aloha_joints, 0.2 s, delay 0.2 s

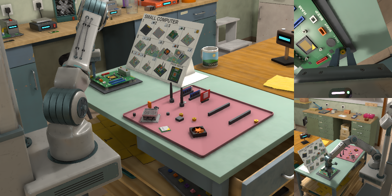R joints -39 48 33 77 -28 63 -168, 382 519 38, 0 0 -100, -90 44 0, 18. Torso joints 413. Base. Camera -265 -983 626, 49 77 -41, 83 -56 -6
[-0.676, 0.842, 0.581, 1.346, -0.483, 1.092, -2.937, 0.17, 0.413, 0.000, 0.000, 0.000]

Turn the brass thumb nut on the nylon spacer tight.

[-0.745, 0.816, 0.457, 1.342, -0.379, 1.069, -2.450, 0.00, 0.413, 0.000, 0.000, 0.000]
